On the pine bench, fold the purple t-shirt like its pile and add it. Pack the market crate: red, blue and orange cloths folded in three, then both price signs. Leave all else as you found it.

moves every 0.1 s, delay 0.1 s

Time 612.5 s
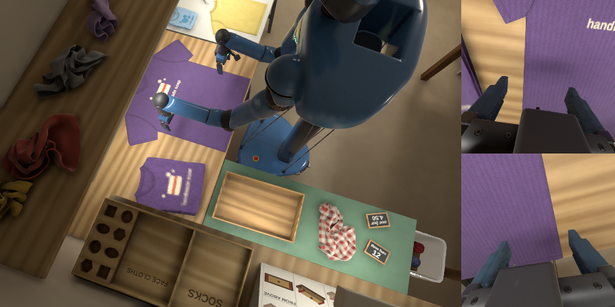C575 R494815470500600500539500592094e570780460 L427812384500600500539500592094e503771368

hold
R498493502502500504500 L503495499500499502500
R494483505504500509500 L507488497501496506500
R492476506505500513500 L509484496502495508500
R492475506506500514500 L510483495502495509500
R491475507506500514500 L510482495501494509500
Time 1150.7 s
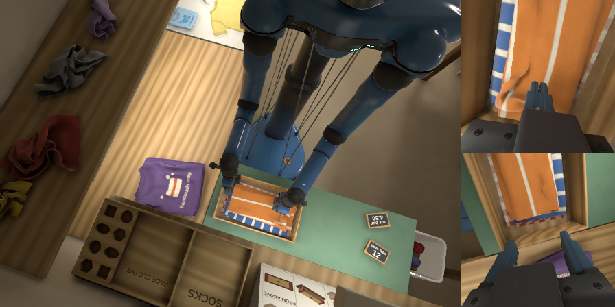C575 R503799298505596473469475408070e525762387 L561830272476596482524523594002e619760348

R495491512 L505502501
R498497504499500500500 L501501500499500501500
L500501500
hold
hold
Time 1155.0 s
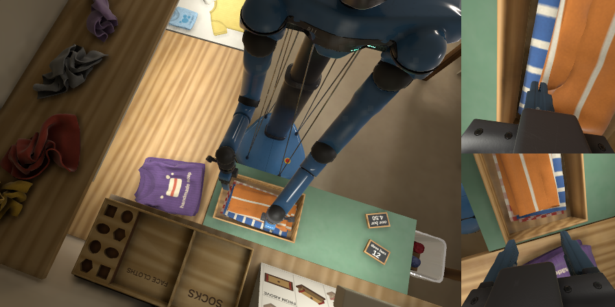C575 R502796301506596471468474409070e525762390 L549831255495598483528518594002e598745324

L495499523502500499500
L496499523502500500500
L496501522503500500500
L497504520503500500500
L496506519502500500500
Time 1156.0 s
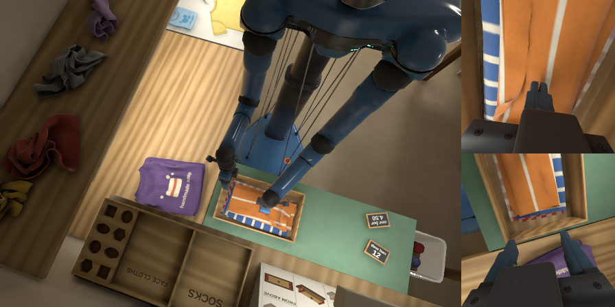C575 R502796301506596471468474409070e525762390 L545835274496599491528510595002e600751334

hold
L506500499
L512500498500500501500
L513501498
L512501497
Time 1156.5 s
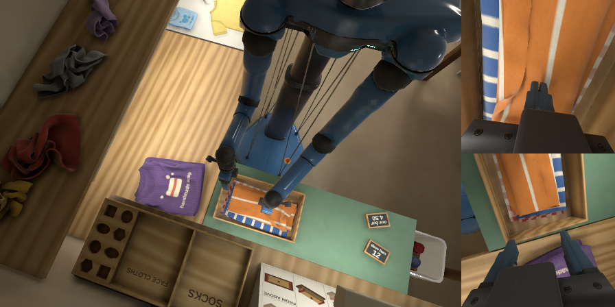C575 R502796301506596471468474409070e525762390 L549836273495599491528510595002e603753335

L512502496
L511502496
L509502496
L508502496
L508504495500501499500
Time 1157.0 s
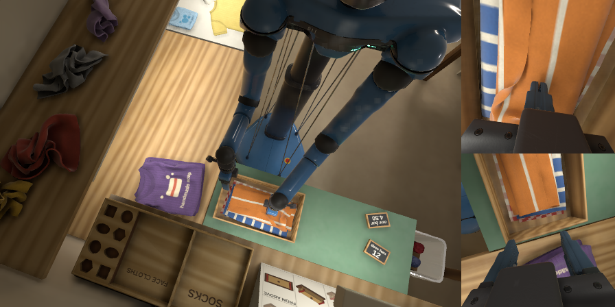C575 R502796301506596471468474409070e525762390 L555837271495599491528510595002e606753335

L508506493
L505506491501500499500
L502504491
L498502491500500499500
L495500490
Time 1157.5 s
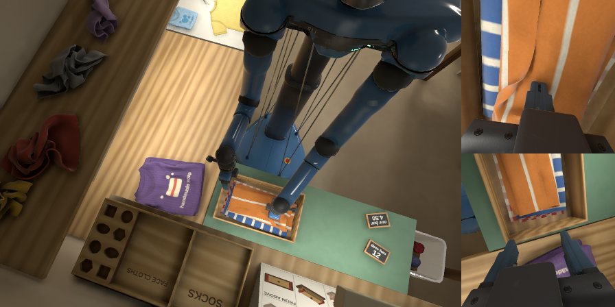C575 R502796301506596471468474409070e525762390 L557840267497600492529509595002e603751330

L494499489
L494499489
L494499489
L494499489499500501500
L493499490498500502500
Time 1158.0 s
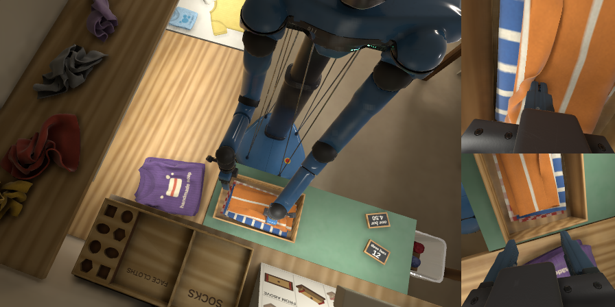C575 R502796301506596471468474409070e525762390 L553839260496600491529510595002e598744323

L492499491498500502500
L491498492498500502500
L490498494498500503500
L488499496498499504500
L487499497498499504500
